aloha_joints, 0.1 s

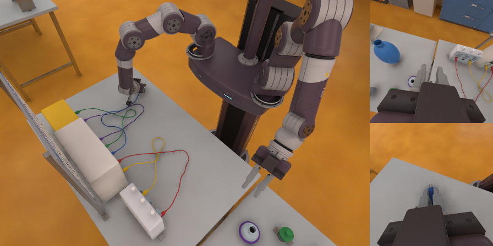R joints 23 62 32 79 127 -52 -8, 260 -428 18, -61 -42 -67, -57 82 0, 13. L joints 42 6 18 129 -63 -30 33, 425 384 314, 74 7 -67, 9 -100 0, 28. Torso joints 778. Base. Camera 745 424 966, -42 -42 -80, -73 68 2
[0.737, 0.107, 0.314, 2.248, -1.105, -0.524, 0.581, 0.29, 0.408, 1.074, 0.556, 1.382, 2.218, -0.911, -0.138, 0.14, 0.778, 0.000, 0.000, 0.000]

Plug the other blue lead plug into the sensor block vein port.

[0.738, 0.107, 0.314, 2.248, -1.107, -0.524, 0.582, 0.29, 0.400, 1.034, 0.560, 1.415, 2.229, -0.914, -0.141, 0.01, 0.778, 0.000, 0.000, 0.000]
